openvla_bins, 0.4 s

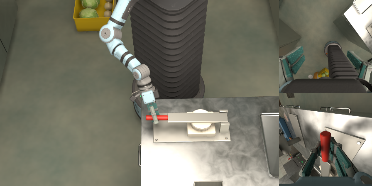R 74 119 1927, 29 91 29, 1 -30 95, 23. L 672 -447 1858, 6 56 83, -71 60 -36, 120. Camera 1760, -6 -56 -83

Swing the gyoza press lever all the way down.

128 130 132 128 130 129 39 128 128 128 128 128 128 255
